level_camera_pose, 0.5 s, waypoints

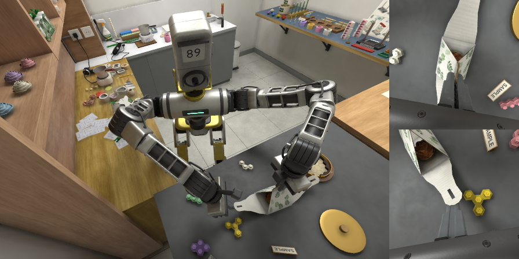R 72 648 207, 50 87 -2, -4 0 -100, 0. L 244 606 253, 0 100 0, 31 0 -95, 3. Base. Camera 721, -6 75 66, 100 9 0
R518662302550587498496500400000 L561652313500600500531500405003 B500500500

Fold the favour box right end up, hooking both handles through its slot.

R534649306571570497496500400000 L561652313500600500531500405001
